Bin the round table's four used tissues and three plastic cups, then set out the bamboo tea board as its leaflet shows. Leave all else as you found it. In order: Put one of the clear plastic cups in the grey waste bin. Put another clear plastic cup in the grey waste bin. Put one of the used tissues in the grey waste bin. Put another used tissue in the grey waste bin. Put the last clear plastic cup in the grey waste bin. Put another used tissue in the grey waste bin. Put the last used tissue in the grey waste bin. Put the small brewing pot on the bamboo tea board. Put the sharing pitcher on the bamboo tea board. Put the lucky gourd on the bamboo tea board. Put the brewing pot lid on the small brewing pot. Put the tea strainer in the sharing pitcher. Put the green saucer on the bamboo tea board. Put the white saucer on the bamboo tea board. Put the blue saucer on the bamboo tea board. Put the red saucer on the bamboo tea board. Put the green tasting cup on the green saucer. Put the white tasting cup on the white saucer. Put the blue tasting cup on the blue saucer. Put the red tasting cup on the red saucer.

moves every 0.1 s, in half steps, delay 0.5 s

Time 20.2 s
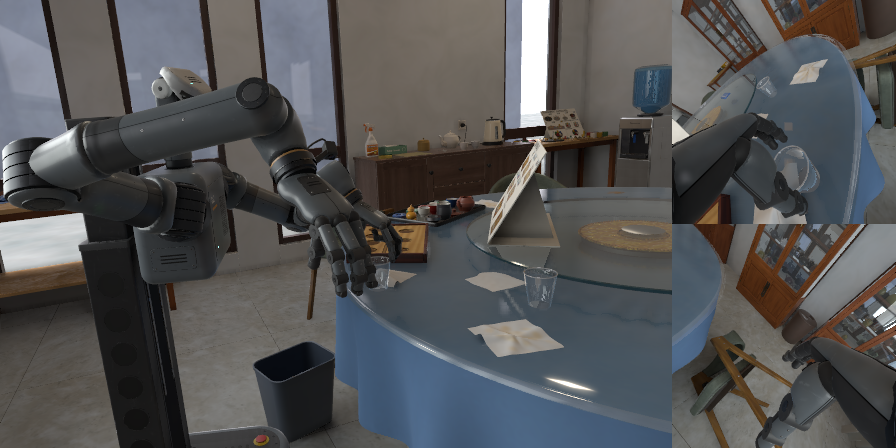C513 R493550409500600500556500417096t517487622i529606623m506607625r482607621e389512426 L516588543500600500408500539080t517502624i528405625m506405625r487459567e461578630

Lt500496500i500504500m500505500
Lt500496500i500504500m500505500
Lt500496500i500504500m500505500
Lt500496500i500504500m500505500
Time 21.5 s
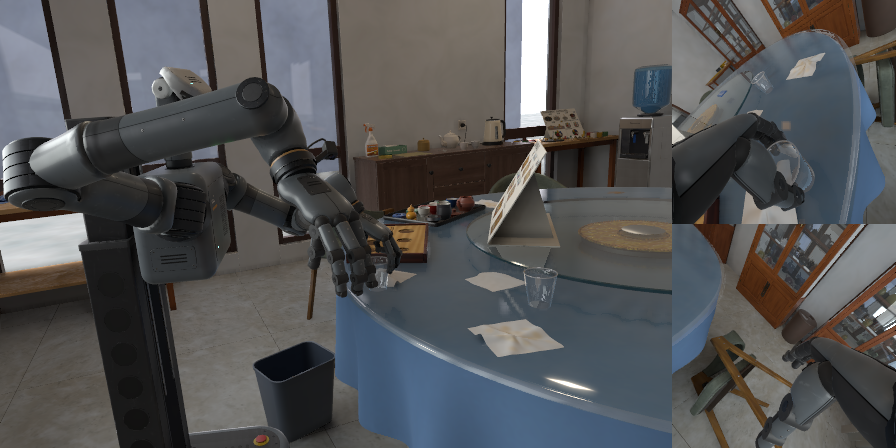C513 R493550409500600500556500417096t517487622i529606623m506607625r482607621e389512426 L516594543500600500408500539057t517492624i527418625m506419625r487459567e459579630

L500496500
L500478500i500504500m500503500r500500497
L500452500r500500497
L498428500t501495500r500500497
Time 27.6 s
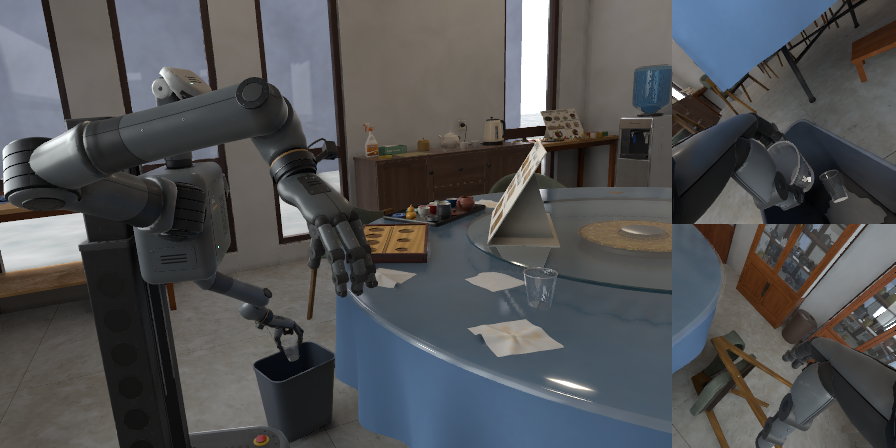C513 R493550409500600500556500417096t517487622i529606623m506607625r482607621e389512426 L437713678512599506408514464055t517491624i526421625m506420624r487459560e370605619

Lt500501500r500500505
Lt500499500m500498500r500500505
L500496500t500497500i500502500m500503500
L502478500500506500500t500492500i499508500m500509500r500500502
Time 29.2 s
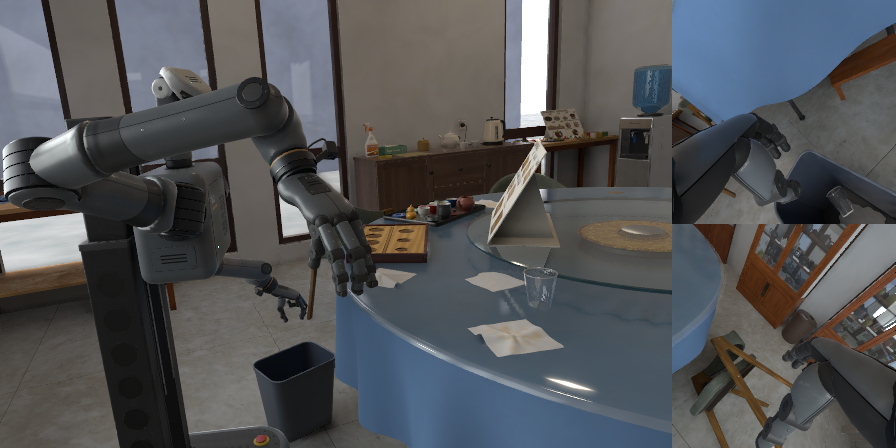C513 R493550409500600500556500417096t517487622i529606623m506607625r482607621e389512426 L446676673508600504401509487043t517484624i526425625m506425624r487460567e354595619

L561386468497514507500
L562388464497514507500
L564390460499514504500
L567390455499514504500
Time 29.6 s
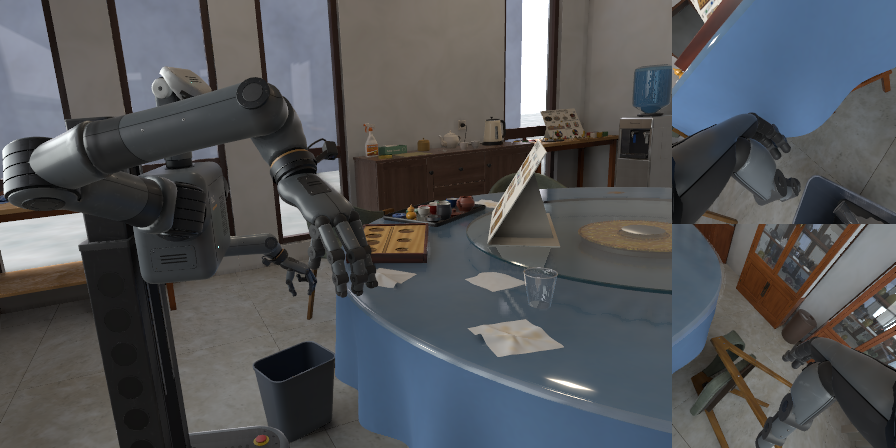C513 R493550409500600500556500417096t517487622i529606623m506607625r482607621e389512426 L458649667504600503400504500039t517481624i526426625m506426624r487460567e355591628

L566396451499512504500
L569402443499510504500
L569410432499510504500
L569422422498510502500
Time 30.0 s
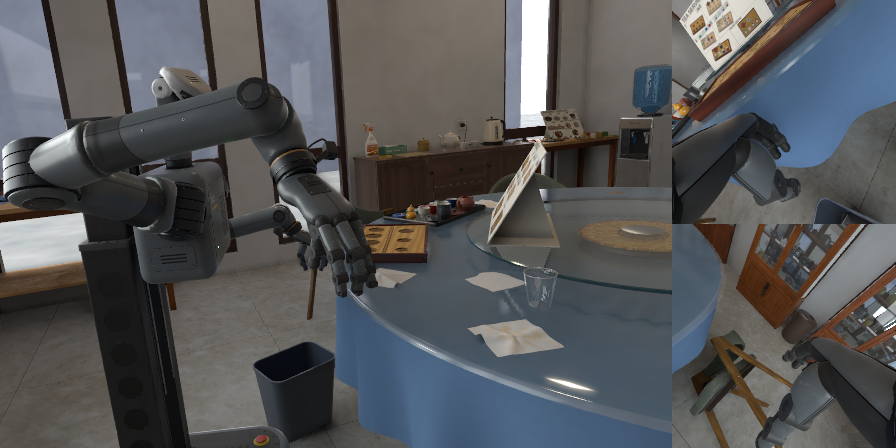C513 R493550409500600500556500417096t517487622i529606623m506607625r482607621e389511426 L471624659499600502401499510040t517481624i526425625m506425624r487460567e365589641

L567438414498508498500
L565456402499506496500
L562474395499504496500e593486509
L560486387499502496500e597494498
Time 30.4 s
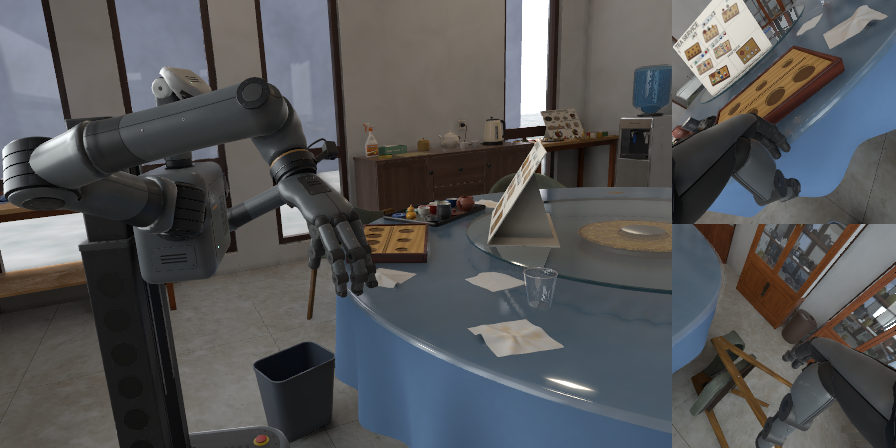C513 R493550409500600500556500417096t517487622i529606623m506607625r482607621e389511426 L486602647496600501402496519040t517481624i526425625m506425624r487460567e385585655

L559494381499502494500e599498488
L556502376e601506475
L552506374497500496500
L544512376497500496500
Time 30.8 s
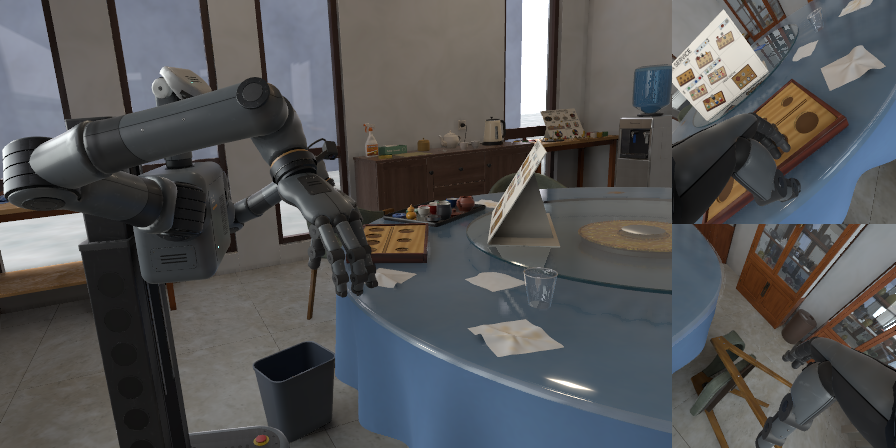C513 R493550409500600500556500417096t517487622i529606623m506607625r482607621e389511426 L501589627496600501403496524040t517481624i526425625m506425624r487460567e407579661

L539520381497500496500
L531526391
L523528402
L514530420
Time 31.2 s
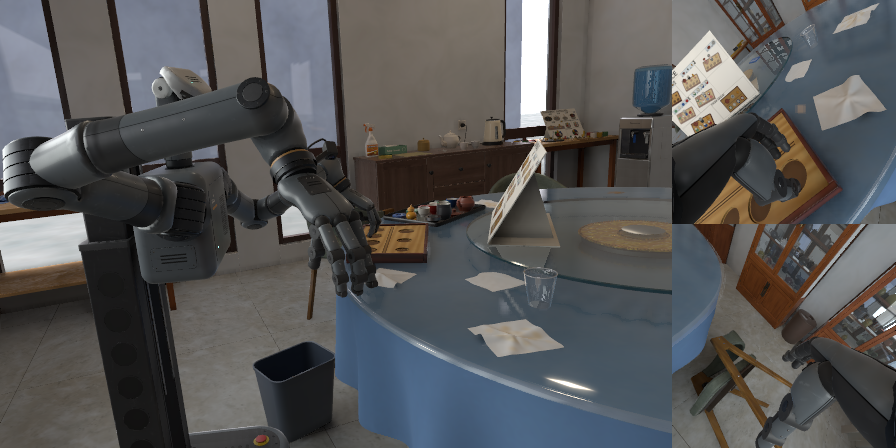C513 R493550409500600500556500417096t517487622i529606623m506607625r482607621e389511426 L512588605498600502403498525040t517481624i526425625m506425624r487460567e424579658

L507532438498500498500
L502528457
L498524470
L499514484
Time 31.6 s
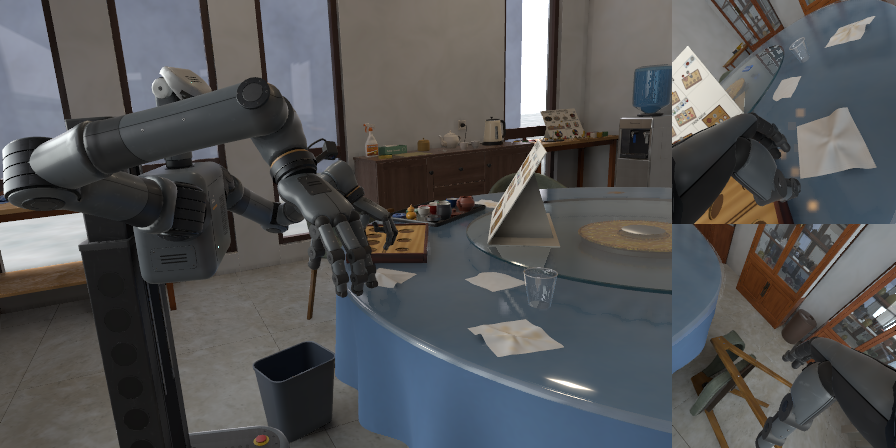C513 R493550409500600500556500417096t517487622i529606623m506607625r482607621e389512426 L521592579499600501403499525040t517481624i526425625m506425624r487460567e443581647

hold
hold
hold
L500510500
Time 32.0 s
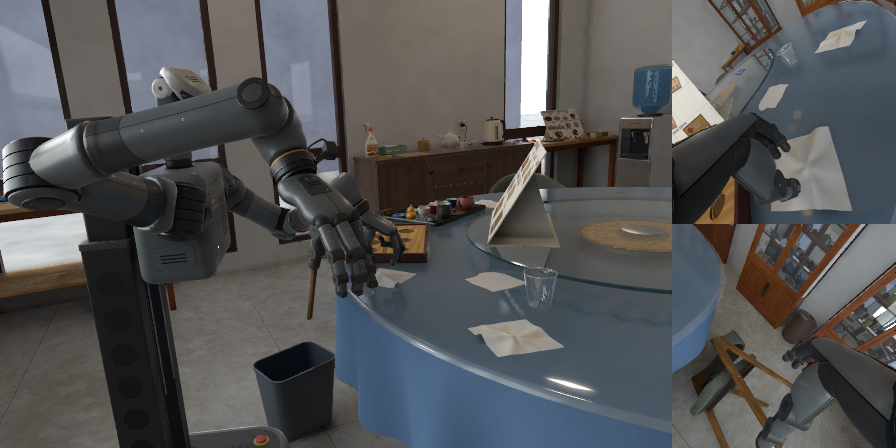C513 R493550409500600500556500417096t517487622i529606623m506607625r482607621e389512426 L523598565500600501403500525040t517481624i526425625m506425624r487460567e449584639

L506528499
L508536499
L506532501
L502522500
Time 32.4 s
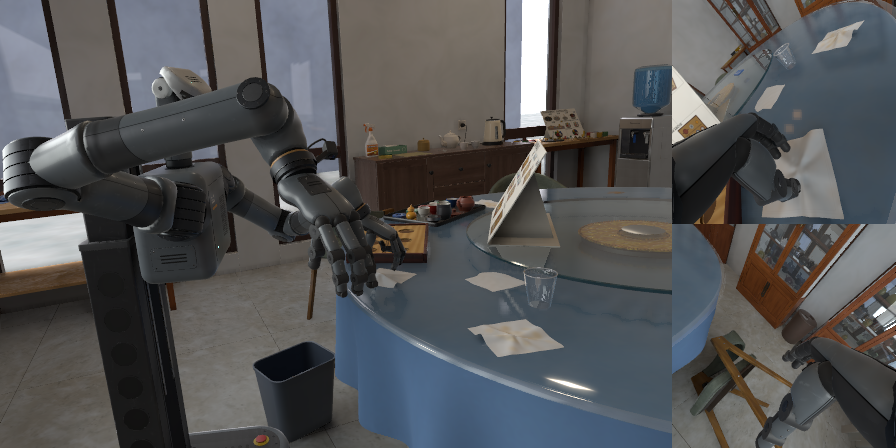C513 R493550409500600500556500417096t517487622i529606623m506607625r482607621e389512426 L522600563500600500403500525040t517481624i526425625m506425624r487460567e449585637

L500514500
L500512500t500495500i500504500m500504500
L500510500
L500508500i500504500m500504500
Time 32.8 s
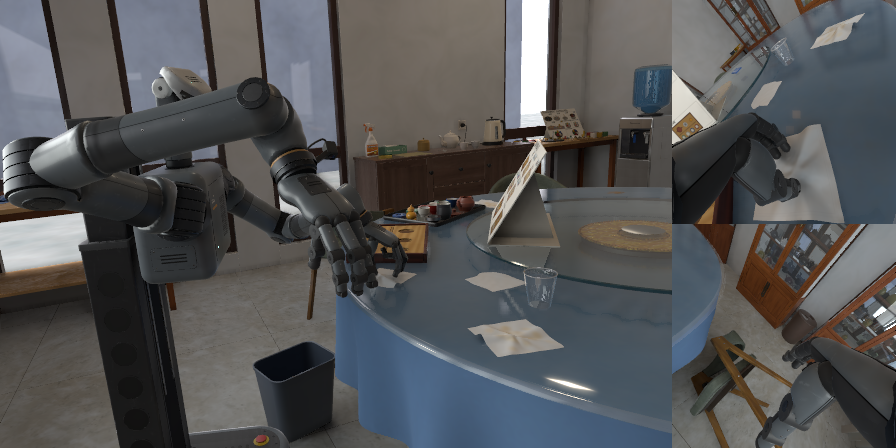C513 R493550409500600500556500417096t517487622i529606623m506607625r482607621e389512426 L524606563500600500403500525040t517482624i526425624m506425624r487460567e447587637

L500506502t501494500i500504500m500504500
L500504502i500504500m500504500
Lt501494500i500504500m500504500
Lt500494500i500504500m500504500
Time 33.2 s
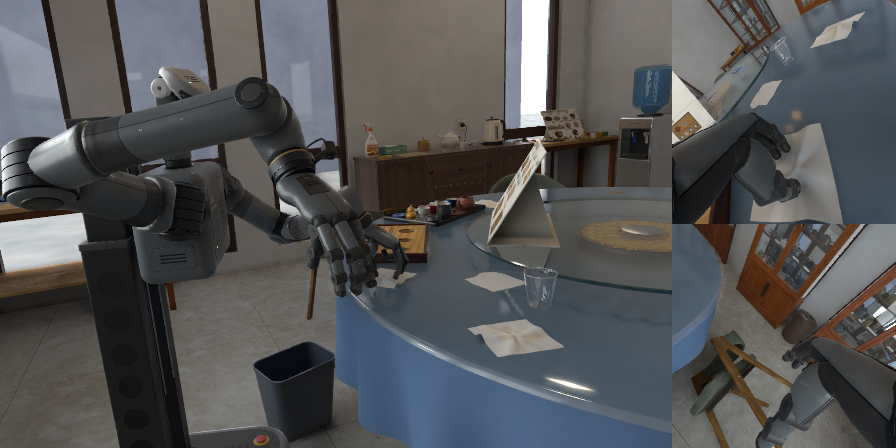C513 R493550409500600500556500417096t517487622i529606623m506607625r482607621e389511426 L524606563500600500403500525037t516481624i526428624m506428624r487460567e447587637

Li500504500m500504500
Lt500493499i500504500m500504500
Lt500493499i500504500m500504500
Li500504500m500504500
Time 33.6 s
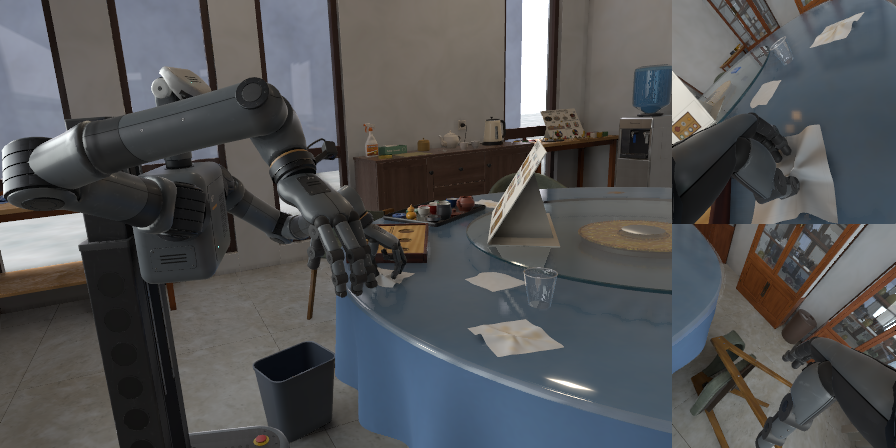C513 R493550409500600500556500417096t517487622i529606623m506607625r482607621e389512426 L524606563500600500403500525030t517478624i525432624m506432624r487460567e447587637

Lt500495500i500504500m500504500
Li500504500m500504500
Lt500496500i500505500m500504500
Lt501495500i500505500m500504500
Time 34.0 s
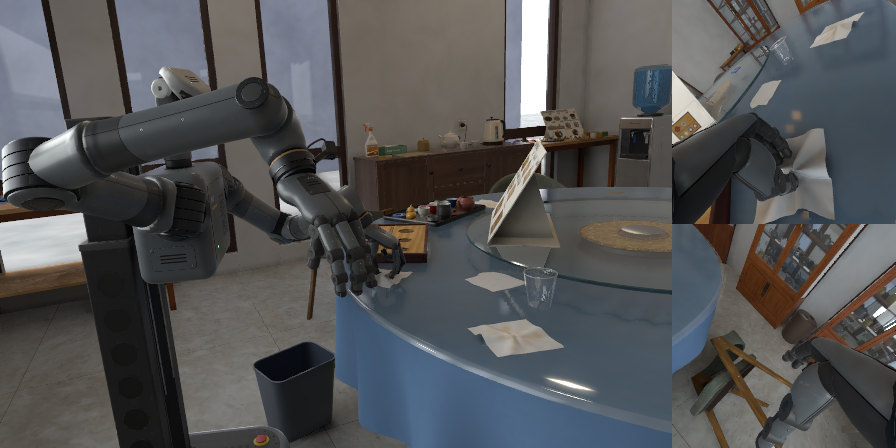C513 R493550409500600500556500417096t517487622i529606623m506607625r482607621e389512426 L524606563500600500403500525019t516473624i525437624m506438624r487460567e447587637

L500504500t501494500i500505500m500505500
Lt501493500i500505500m500505500
Lt500493499i500505500m500505500
Lt500492499i500505499m500505500
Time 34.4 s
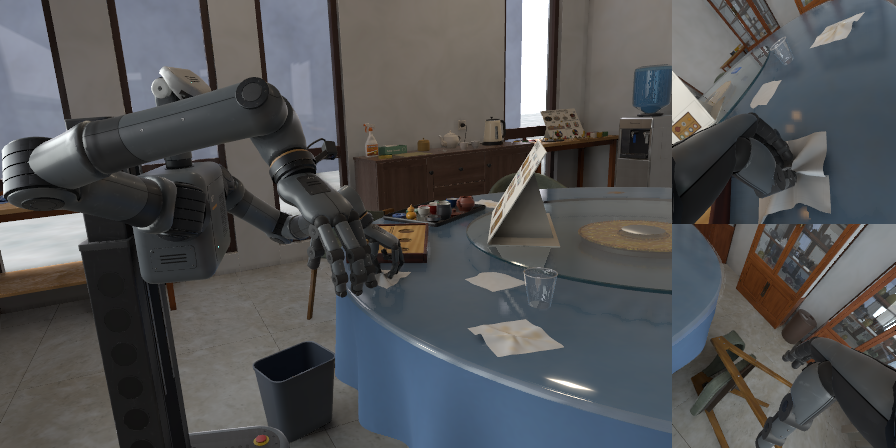C513 R493550409500600500556500417096t517487622i529606623m506607625r482607621e389512426 L524606563500600500403500525011t516469624i524442625m506443624r487460567e447587637

Lt500493499i500505499m500504500
hold
L500504502t501489496i499506498m500505497r500500499
Lt503473489i499514494m500513493r500500497
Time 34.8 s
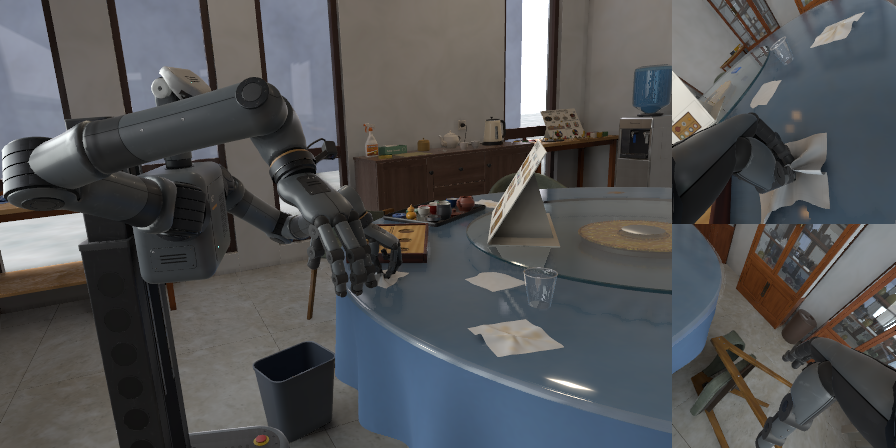C513 R493550409500600500556500417096t517487622i529606623m506607625r482607621e389512426 L524606563500600500403500525001t517465624i524447625m506448625r487460567e447587637

Lt506460479i498522490m500519488
Lt507457475i498524488m500520486r500500497
Lr500500497
Lt507457475r500500497
Lr500500497
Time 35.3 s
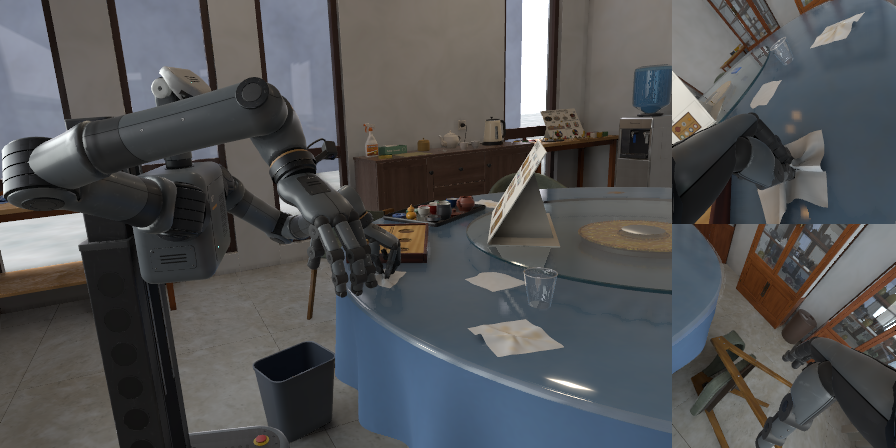C513 R493550409500600500556500417096t517487622i529606623m506607625r482607621e389512426 L524606563500600500403500525000t516463624i524449625m506451625r487460567e447587637

Lr500500497
hold
L497492505r500499497
L492472514
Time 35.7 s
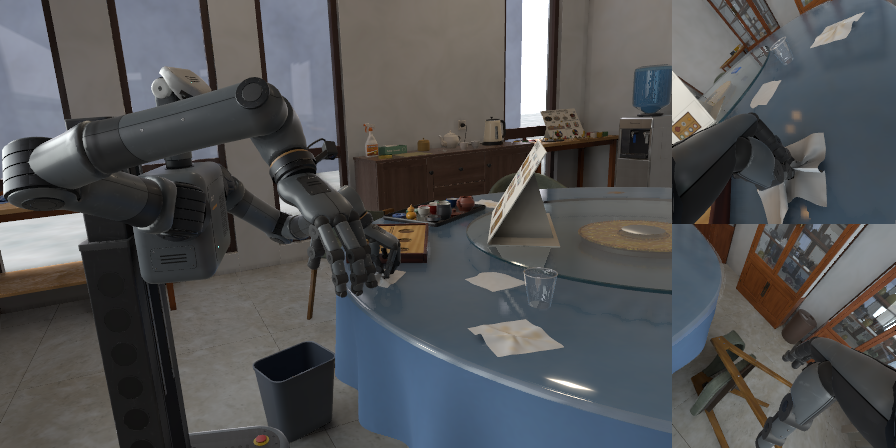C513 R493550409500600500556500417096t517487622i529606623m506607625r482607621e389512426 L524606563500600500403500525000t516462624i524450625m506452625r487460563e447587637

L488450525
L482434536r500499499
L475430553
L471430575501502504500r500498499
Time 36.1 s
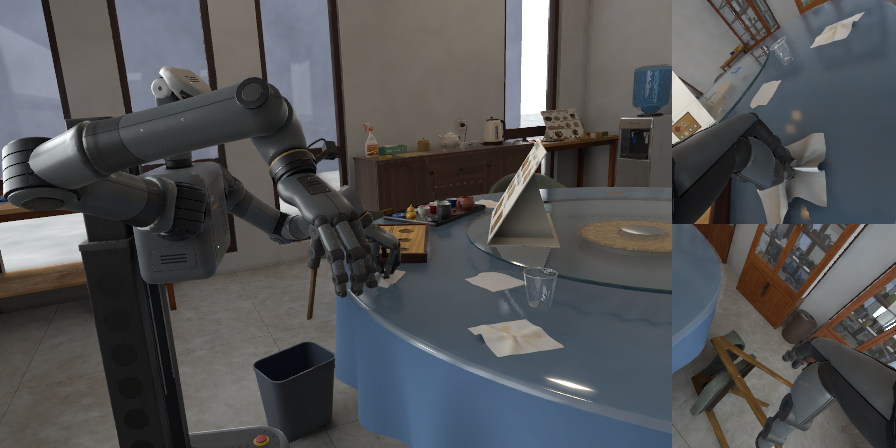C513 R493550409500600500556500417096t517487622i529606623m506607625r482607621e389512426 L523606563500600500403500525000t516462624i524450625m506452625r487460559e447587637

L466442592499502506500
L463458609499502506500
L461476619501500506500
L460488623501498506500
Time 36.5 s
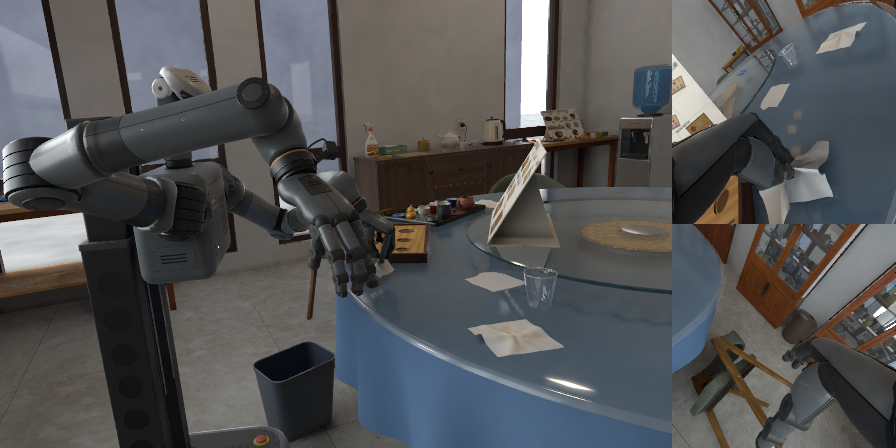C513 R493550409500600500556500417096t517487622i529606623m506607625r482607621e389512426 L520593571500600500403500525000t516462624i524450625m506452625r487458557e446583643

L458498624
L454506624501494504500
L450512623501490504500
L447518622503488504500
